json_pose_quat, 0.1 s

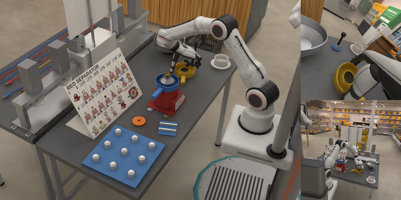R 539 -356 802, -1 -2 -100, -74 -67 2, 136, tips 21 -15 175, 34 149 177, 9 149 178, -14 57 94, -30 55 85. Base. Camera 53 1395 2086, 28 -71 -65, -93 -37 0
{"arm": {"position": [0.539, -0.356, 0.802], "rotation": [0.011, 0.914, -0.406, 0.000], "gripper": 0.136, "thumb": [0.021, -0.015, 0.175], "index": [0.034, 0.149, 0.177], "middle": [0.009, 0.149, 0.178], "ring": [-0.014, 0.057, 0.094], "little": [-0.030, 0.055, 0.085]}, "base": [0.000, 0.000, 0.000]}

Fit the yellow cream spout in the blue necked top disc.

{"arm": {"position": [0.539, -0.356, 0.803], "thumb": [0.021, -0.008, 0.177], "index": [0.034, 0.146, 0.178], "middle": [0.009, 0.146, 0.178]}}
